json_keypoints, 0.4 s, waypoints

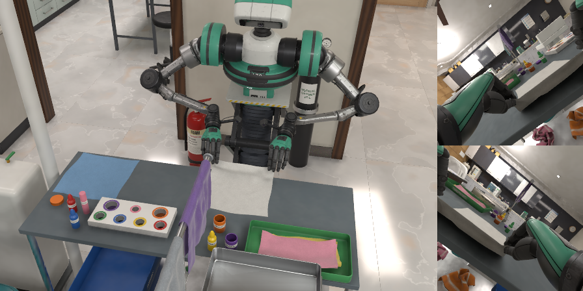R 447 -110 63, 61 11 -79, 77 13 62, 0, tips 13 37 126, 20 51 126, 4 48 126, -13 47 122, -28 48 109. L 447 107 63, 61 -10 -79, -77 14 -62, 0, tips 15 -42 125, 21 -51 126, 4 -48 126, -12 -47 121, -28 -49 109. Base. Camera 1763 155 1115, -79 -15 -59, -19 98 1
{"right": {"points": [374.0, -122.4, 157.0, 439.3, -111.0, 56.5, 454.8, -108.3, 68.8], "thumb": [13.4, 37.3, 125.5], "index": [20.0, 50.9, 125.7], "middle": [4.2, 48.5, 126.3], "ring": [-12.7, 47.2, 121.8], "little": [-27.7, 48.5, 109.4]}, "left": {"points": [373.5, 119.1, 157.0, 439.0, 108.7, 56.5, 454.5, 105.9, 68.9], "thumb": [14.8, -42.2, 124.6], "index": [20.8, -51.0, 125.8], "middle": [3.7, -47.7, 125.9], "ring": [-12.3, -47.3, 121.4], "little": [-28.0, -48.8, 109.5]}, "base": [0.0, 0.0, 0.000]}

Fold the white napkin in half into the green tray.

{"right": {"points": [408.3, -122.6, 198.9, 471.9, -111.5, 97.2, 487.6, -108.8, 109.3], "thumb": [17.0, 59.2, 117.0], "index": [19.5, 37.6, 120.8], "middle": [4.7, 42.2, 123.0], "ring": [-12.7, 46.9, 121.1], "little": [-27.6, 48.5, 109.4]}, "left": {"points": [407.8, 118.4, 199.5, 470.8, 108.2, 97.3, 486.7, 105.4, 109.4], "thumb": [17.0, -61.0, 117.3], "index": [19.7, -38.8, 120.9], "middle": [4.5, -41.7, 122.9], "ring": [-12.3, -48.0, 121.9], "little": [-27.9, -48.7, 109.5]}, "base": [0.0, -0.1, 0.000]}
